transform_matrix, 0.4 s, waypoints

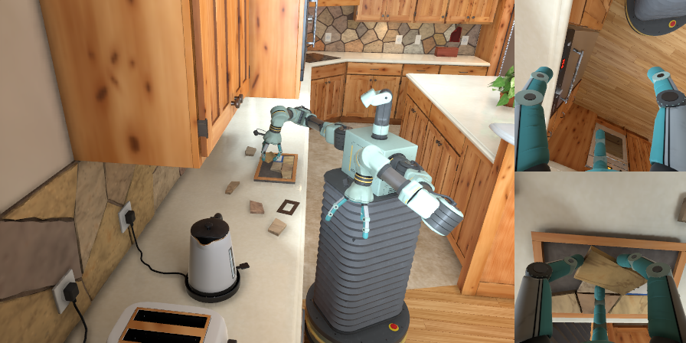R 345 -449 81, 18 -14 -97, -82 -57 -7, 57, tips 0 -36 146, 31 18 146, -33 18 146. L 363 319 148, 17 5 -98, -89 -42 -18, 142, tips 0 82 147, 71 -41 147, -71 -41 147. Base. Camera 1100 1232 891, -34 -83 -44, -92 38 1
right matrix: 0.544 -0.819 0.181 0.345 -0.810 -0.569 -0.141 -0.449 0.219 -0.070 -0.973 0.081; gripper: 0.057; thumb: 0.000 -0.036 0.146; index: 0.031 0.018 0.146; middle: -0.033 0.018 0.146
left matrix: 0.426 -0.888 0.174 0.363 -0.904 -0.423 0.053 0.319 0.026 -0.180 -0.983 0.148; gripper: 0.142; thumb: 0.000 0.082 0.147; index: 0.071 -0.041 0.147; middle: -0.071 -0.041 0.147
base: 0.000 0.000 0.000

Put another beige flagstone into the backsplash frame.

right matrix: 0.852 -0.524 0.012 0.392 -0.524 -0.852 -0.004 -0.381 0.012 -0.002 -1.000 0.055; gripper: 0.043; thumb: 0.000 -0.028 0.144; index: 0.020 0.013 0.143; middle: -0.021 0.013 0.143
left matrix: 0.426 -0.888 0.174 0.363 -0.904 -0.423 0.053 0.320 0.026 -0.180 -0.983 0.147
